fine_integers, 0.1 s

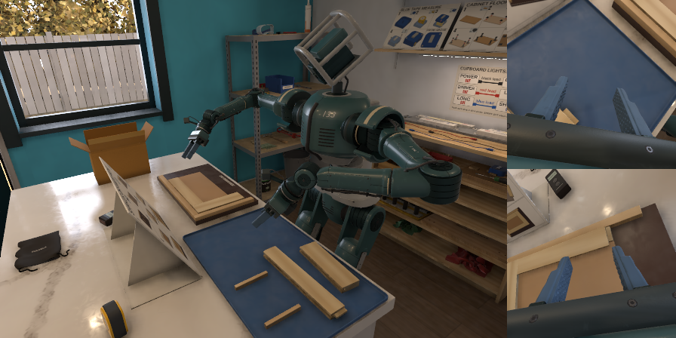R 468 -431 129, 72 19 -67, 0 -96 -27, 54. L 459 144 110, 37 -54 -76, -83 -56 0, 61. Base. Camera 901 834 626, -48 -78 -40, -85 53 -3
46816,-43129,12949,-26582,1500,-11209,5441,45915,14369,11003,23669,-12502,8796,6127,0,0,0

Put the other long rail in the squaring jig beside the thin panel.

46789,-43129,12957,-26596,1510,-11193,5441,45912,19418,10569,22036,-14009,8808,6127,3,12,5
